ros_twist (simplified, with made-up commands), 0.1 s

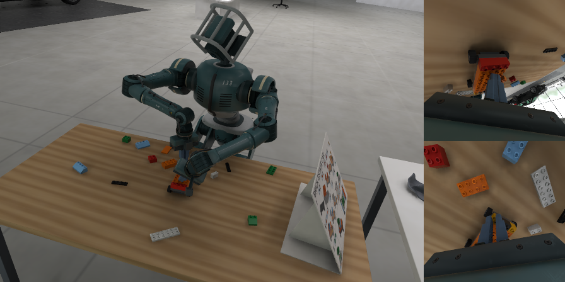R 412 11 63, 0 2 -100, -84 54 1, 8. L 534 72 73, -37 -54 -76, 30 -84 45, 0. Base. Camera 1407 548 828, -80 -33 -50, -42 90 7

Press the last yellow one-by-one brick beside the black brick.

right_twist: {linear: {x: 0.000, y: 0.000, z: 0.000}, angular: {x: 0.00, y: 0.00, z: 0.00}}
right_gripper: {position: 0.000}
left_twist: {linear: {x: 0.000, y: 0.000, z: 0.000}, angular: {x: 0.00, y: 0.00, z: 0.00}}
left_gripper: {position: 0.001}
cmd_vel: {linear: {x: 0.000, y: 0.000}, angular: {z: 0.00}}
